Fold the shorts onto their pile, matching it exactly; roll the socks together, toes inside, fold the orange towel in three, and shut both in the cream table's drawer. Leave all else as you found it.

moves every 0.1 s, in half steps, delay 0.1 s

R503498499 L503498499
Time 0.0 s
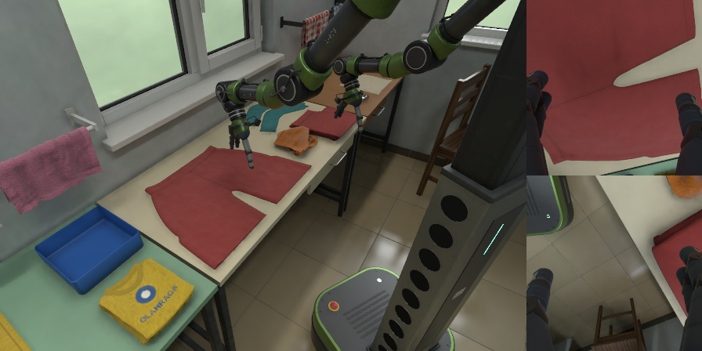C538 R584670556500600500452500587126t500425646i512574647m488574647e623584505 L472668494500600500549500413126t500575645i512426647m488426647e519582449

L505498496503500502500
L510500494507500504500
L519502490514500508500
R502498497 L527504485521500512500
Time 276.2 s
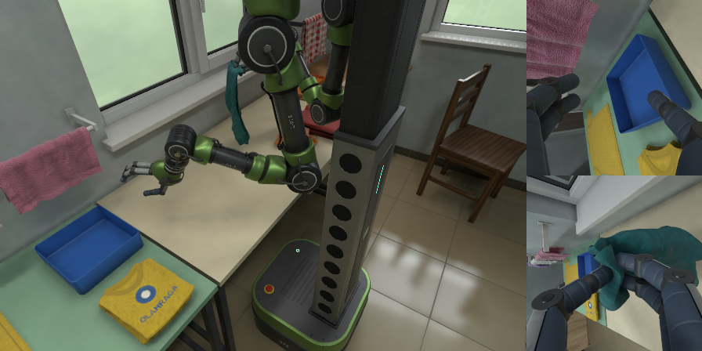C538 R466610563423558474537575555000t500492642i512509645m488509644e554642528 L399651430410544506544589514071t500544646i512456647m488457647e522639430

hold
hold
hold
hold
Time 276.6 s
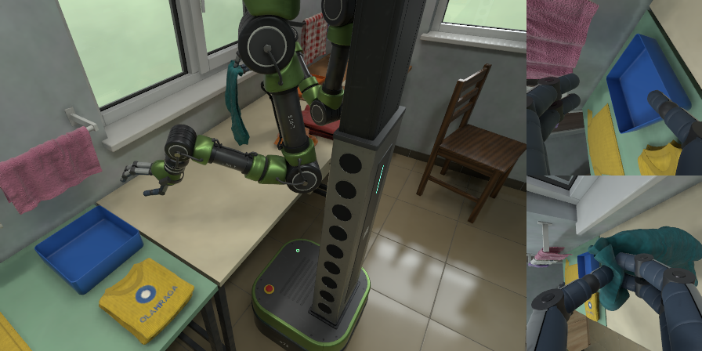C538 R466610563423558474537575555000t500492642i512509645m488509644e554642528 L399651430410544506544589514071t500544646i512456647m488457647e522639430

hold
R497502489500498500500
R491504479502494497500
R485510466503490495500
R480516459506488494500
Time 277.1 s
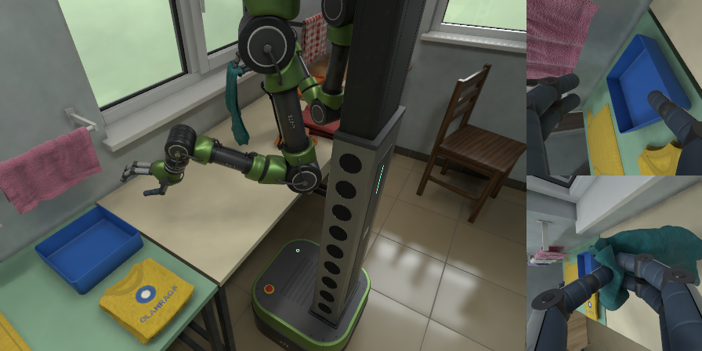C538 R466611561423558473537574556000t500492642i512509645m488509644e554642528 L399651430410544506544589514071t500544646i512456647m488457647e522639430

R478524450508488491500
R478530446507488488500
R478536446507488488500
R480542447507488488500
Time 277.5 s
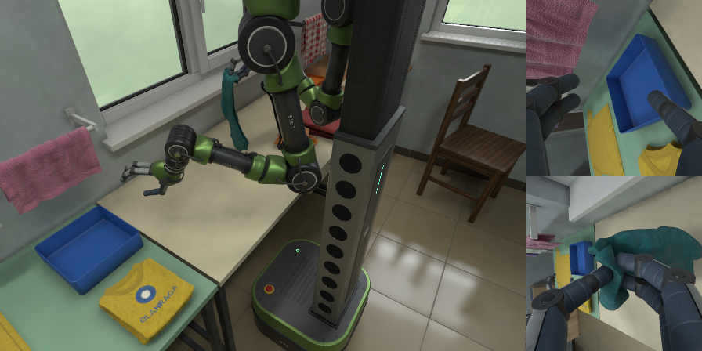C538 R461616552430565470537569562000t500492642i512509645m488509644e553642526 L399651430410544506544589514071t500544646i512456647m488457647e522639430

R482546448509488489500
R482548448509488489500
R483548449508488491500
R483550449507488488500
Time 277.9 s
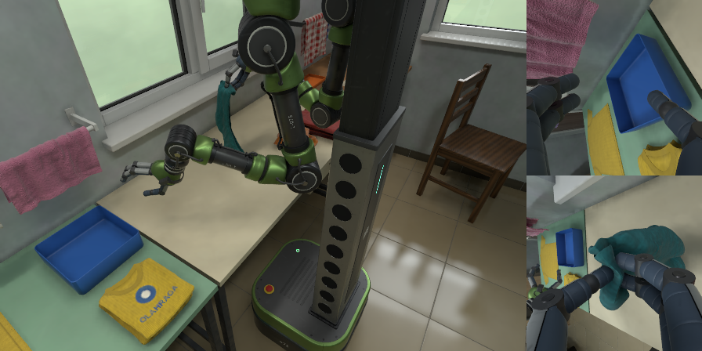C538 R458624544436571469537563568000t500492642i512509645m488509644e554642525 L399651430410544506544589514071t500544646i512456647m488457647e522639430

R483550449509488489500
R483550449509488489500
R483548449510488487500
R483546449511490485500
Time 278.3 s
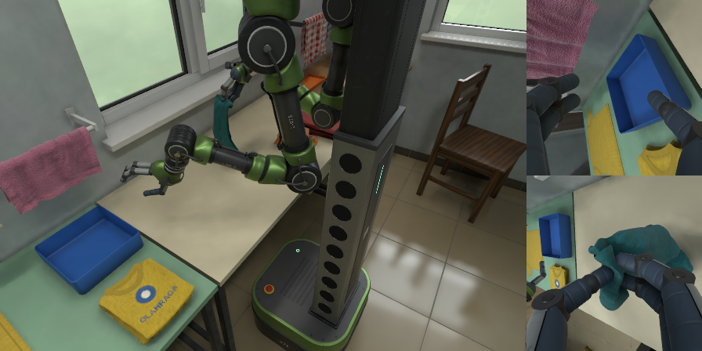C538 R454633534444577468536557574000t500492642i512509645m488509644e554642523 L399651430410544506544589514071t500544646i512456647m488457647e522639430

R482546448511490485500
R482546448511492485500
R482546448511492485500t500518490
R483546449513492485500
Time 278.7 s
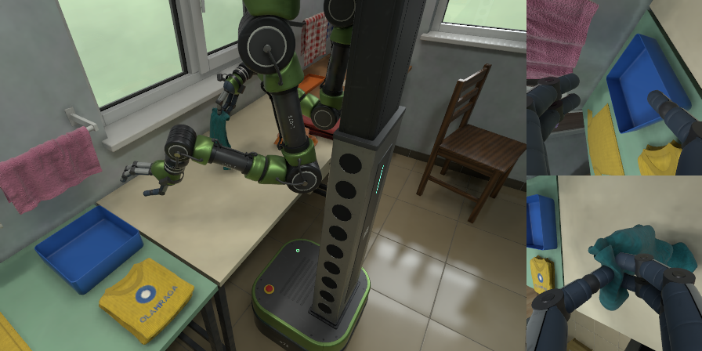C538 R450643524455584471537547580000t500492642i512509645m488509644e552642523 L399651430410544506544589514071t500544646i512456647m488457647e522639430

R484548447513490485500
R484546447513490485500
R483546449511492485500
R483548449511492485500
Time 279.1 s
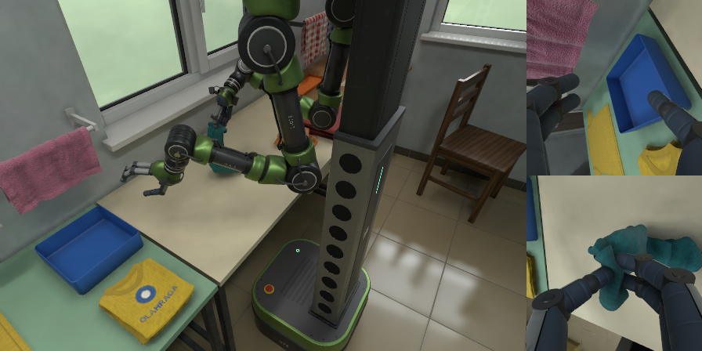C538 R447651516464590475536538585000t500492642i512510645m488509644e550642523 L399651430410544506544589514071t500544646i512456647m488457647e522639430

R483548449511492485500
R483548449513492485500
R483548449513492485500
R483548449515494486500
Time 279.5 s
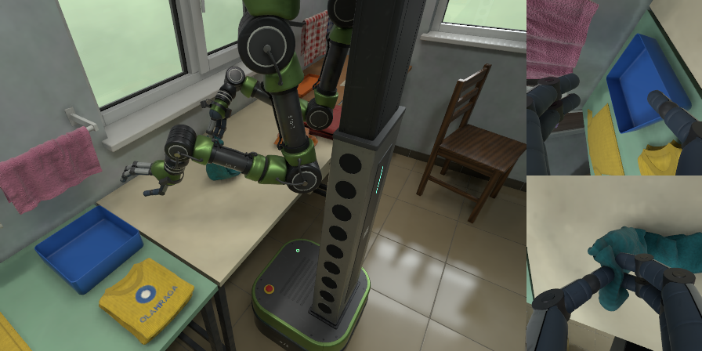C538 R444662505476595481535527590000t500493641i512510645m488509644e544641522 L399651430410544506544589514071t500544646i512456647m488457647e522639430

R483548449515496486500
R483548449518498485500
R483550449518498485500
R483550449518498485500
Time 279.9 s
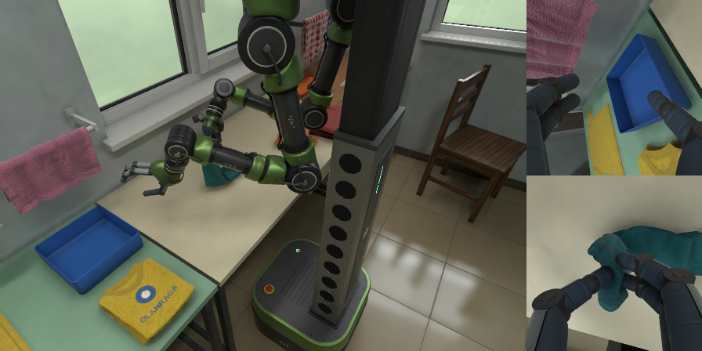C538 R440671496486599491535514593000t500493641i512510645m488509645e537640519 L399651430410544506544589514071t500544646i512456647m488457647e522639430

R485550450517498487500
R484550452519496488500
R482550451519496488500
R483550449518498485500
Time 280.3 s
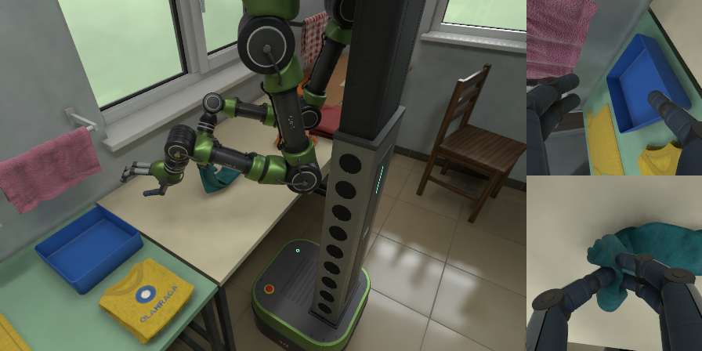C538 R437681487495600502534500594000t500493641i512510645m488510645e529637515 L399651429410544506544589514071t500544646i512456647m488457647e522639430

R484548447518498485500
R484548447520498486500
R484546447523498488500
R484546447527500490500t500517491i500483492
